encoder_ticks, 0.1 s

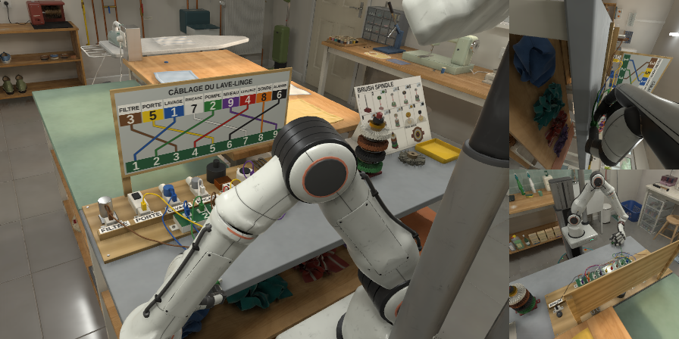R joints -69 31 118 -90 103 53, 372 219 7, 5 -87 -49, 100 1 8, 0, tips 23 50 154, 26 78 156, 9 64 90, -14 61 79, -32 59 73. Torso joints 401. Base. Camera -200 540 727, 70 -50 -51, -55 -83 6
1264,2396,3393,1022,3223,2646,0,23,50,154,26,78,156,9,64,90,-14,61,79,-32,59,73,401,0,0,2048

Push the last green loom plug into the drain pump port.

1256,2511,3317,938,3371,2509,1,25,57,152,27,72,154,9,64,90,-15,61,80,-31,59,73,400,0,0,2048
